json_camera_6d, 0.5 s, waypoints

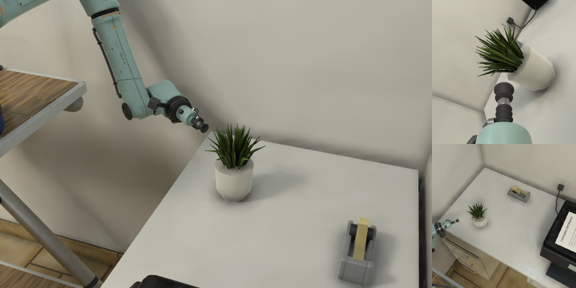R -28 -38 1138, 60 45 -66, -57 82 4, 40. Camera 713, 0 -84 -55
{"arm": {"position": [-0.028, -0.038, 1.138], "rotation": [-0.557, -0.357, -0.750, -0.573, 0.819, 0.035], "gripper": 0.040}}

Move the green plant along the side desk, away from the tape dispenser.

{"arm": {"position": [-0.028, -0.041, 1.137], "rotation": [-0.559, -0.358, -0.748, -0.573, 0.819, 0.036], "gripper": 0.040}}
